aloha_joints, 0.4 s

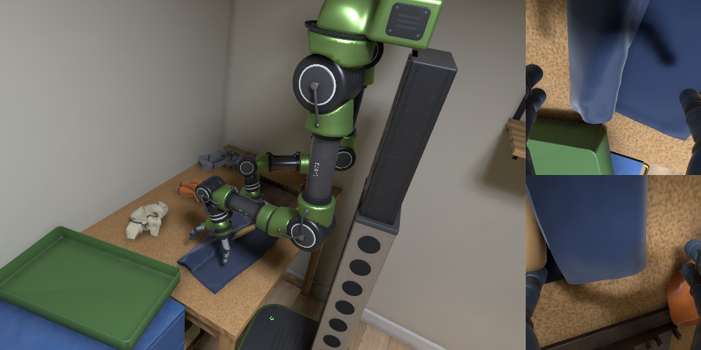R joints -23 -10 92 12 -101 31, 362 -102 44, 30 -4 -95, 94 -13 30, 124, tips 0 -71 145, 12 70 147, -12 70 147. L joints -12 -12 100 2 -112 4, 365 160 78, 27 -4 -96, -95 14 -27, 123, tips 0 71 146, 12 -69 146, -12 -70 146. Torso joints 797. Base. Camera -36 956 939, 25 -81 -52, -92 -37 13
[-0.214, -0.216, 1.745, 0.028, -1.947, 0.078, 0.98, 0.000, 0.071, 0.146, 0.012, -0.069, 0.146, -0.012, -0.070, 0.146, -0.401, -0.176, 1.609, 0.202, -1.768, 0.548, 0.99, 0.000, -0.071, 0.145, 0.012, 0.070, 0.147, -0.012, 0.070, 0.147, 0.797, 0.000, 0.000, 0.000]

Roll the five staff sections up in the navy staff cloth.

[-0.208, -0.139, 1.654, 0.032, -1.947, 0.072, 0.98, 0.000, 0.070, 0.145, 0.012, -0.070, 0.146, -0.012, -0.070, 0.146, -0.406, -0.215, 1.646, 0.205, -1.767, 0.554, 0.98, 0.000, -0.071, 0.146, 0.012, 0.070, 0.147, -0.012, 0.070, 0.147, 0.797, 0.000, 0.000, 0.000]
